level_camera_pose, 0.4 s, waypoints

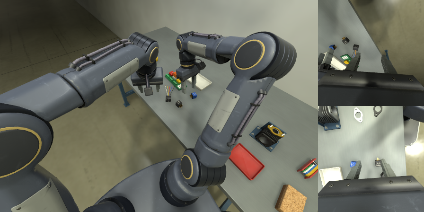R 155 480 472, 18 95 -25, -82 1 -57, 54. L -41 403 391, 2 96 27, -100 3 -4, 58. Camera 628, 0 80 60, 100 0 0
R539620368518595475418501443054 L490601348502596527400503496058

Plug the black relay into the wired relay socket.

R528638370526591467421500438055 L491603349502596529400503499058
